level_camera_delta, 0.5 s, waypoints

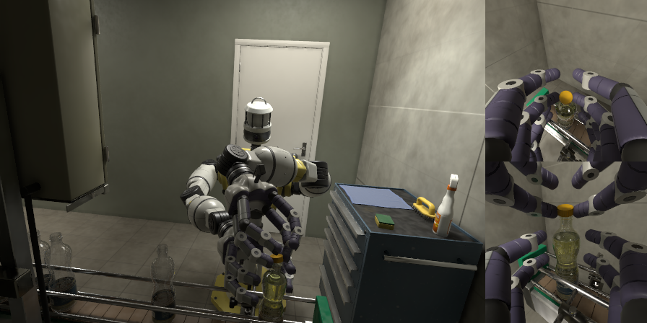R 99 466 576, 45 2 -89, -89 0 -45, 80, tips 29 -53 235, 29 53 234, -29 53 235, -29 -53 235. L 109 359 557, 40 44 -81, -90 -1 -44, 25, tips 29 25 235, 29 -25 235, -29 -26 234, -29 25 234. Camera 632, 1 25 97, 100 -6 0

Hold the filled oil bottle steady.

R502499495500501500496t500502500i500498501m500497499r500501500 L499505501501500500501t500500500i500500500m500521492r500479491
